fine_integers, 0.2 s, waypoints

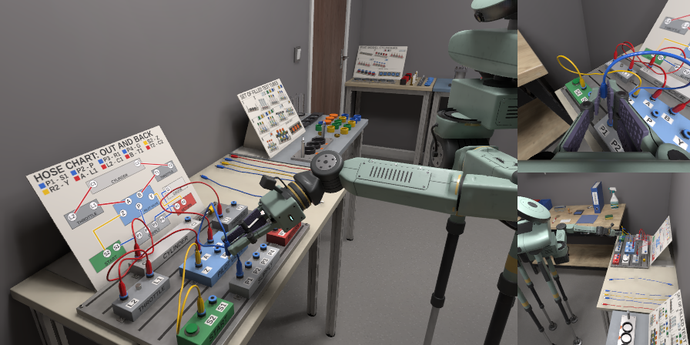R 797 260 147, 81 31 -49, 35 -94 -1, 11. Base. Camera 743 890 579, 0 -92 -40, -100 1 -3
79659,26017,14678,-25285,-4499,-14683,1078,0,0,0

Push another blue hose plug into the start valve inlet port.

81039,30042,11378,-24989,-3786,-15718,0,3,0,0
